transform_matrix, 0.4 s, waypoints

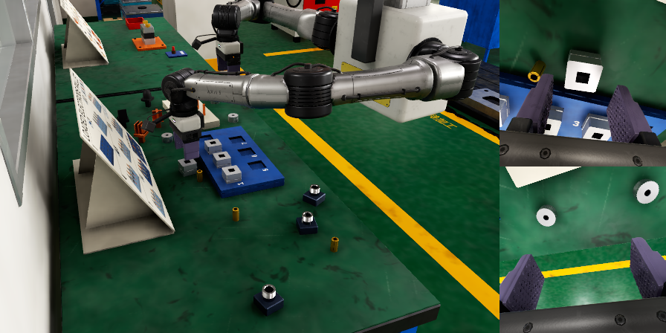R 320 -390 149, 0 0 -100, -14 -99 0, 94. L 592 -91 71, 0 0 -100, -2 -100 0, 60. Base. Camera 951 906 630, -42 -76 -51, -88 48 0
right matrix: 0.991 -0.135 -0.004 0.320 -0.135 -0.991 0.001 -0.390 -0.004 0.000 -1.000 0.149; gripper: 0.094
left matrix: 1.000 -0.020 -0.004 0.592 -0.020 -1.000 0.004 -0.091 -0.004 -0.004 -1.000 0.071; gripper: 0.060
base: 0.000 0.000 0.000

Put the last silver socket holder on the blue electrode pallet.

right matrix: 0.991 -0.135 -0.004 0.320 -0.135 -0.991 0.001 -0.390 -0.004 -0.001 -1.000 0.149
left matrix: 1.000 -0.014 0.004 0.594 -0.014 -1.000 -0.002 -0.091 0.004 0.002 -1.000 0.030
